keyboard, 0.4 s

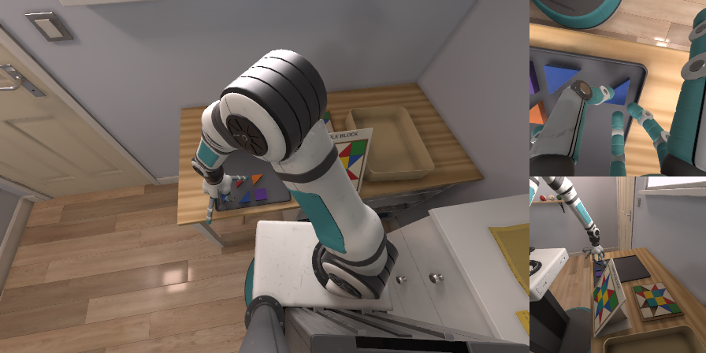R -166 778 320, 0 100 0, -81 0 59, 28, tips 0 -22 146, 113 -37 129, 13 18 146, -13 18 146, -111 -36 131. Base. Camera 818, 0 89 46, 100 0 0

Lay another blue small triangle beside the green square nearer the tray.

> d1 f4 x1
